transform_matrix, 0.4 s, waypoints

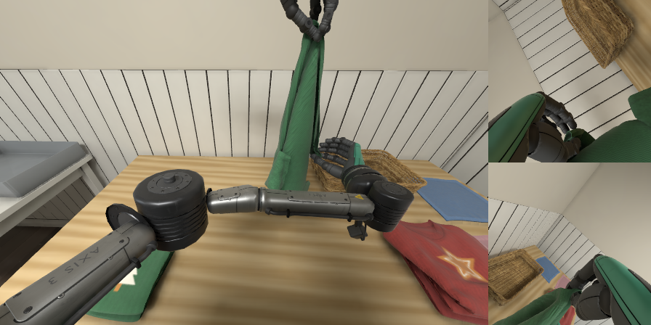R 536 -123 546, 7 -36 -93, 21 -91 37, 0, tips 5 54 117, 18 48 123, 4 61 128, -12 49 121, -27 51 109. L 531 -212 279, 84 52 -14, -53 85 0, 14, tips 15 -34 124, 21 -62 125, 4 -63 125, -13 -60 122, -28 -62 109. Base. Head 0 29. Camera 141 0 527, 82 0 -57, 0 -100 0
right matrix: 0.975 0.210 0.069 0.536 0.221 -0.906 -0.361 -0.123 -0.014 0.367 -0.930 0.546; gripper: 0.000; thumb: 0.005 0.054 0.117; index: 0.018 0.048 0.123; middle: 0.004 0.061 0.128; ring: -0.012 0.049 0.121; little: -0.027 0.051 0.109
left matrix: -0.119 -0.526 0.842 0.531 -0.074 0.850 0.521 -0.212 -0.990 0.000 -0.140 0.279; gripper: 0.014; thumb: 0.015 -0.034 0.124; index: 0.021 -0.062 0.125; middle: 0.004 -0.063 0.125; ring: -0.013 -0.060 0.122; little: -0.028 -0.062 0.109
base: 0.000 0.000 0.000
head: -0.001 0.498

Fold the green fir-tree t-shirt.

right matrix: 0.975 0.209 0.068 0.536 0.220 -0.906 -0.362 -0.123 -0.014 0.368 -0.930 0.546; thumb: 0.019 0.071 0.108; index: 0.019 0.038 0.118; middle: 0.005 0.045 0.120
left matrix: -0.119 -0.529 0.840 0.530 -0.074 0.849 0.523 -0.210 -0.990 0.000 -0.140 0.279; gripper: 0.000; thumb: 0.019 -0.062 0.112; index: 0.020 -0.047 0.120; middle: 0.004 -0.054 0.121; ring: -0.013 -0.057 0.122; little: -0.028 -0.059 0.109
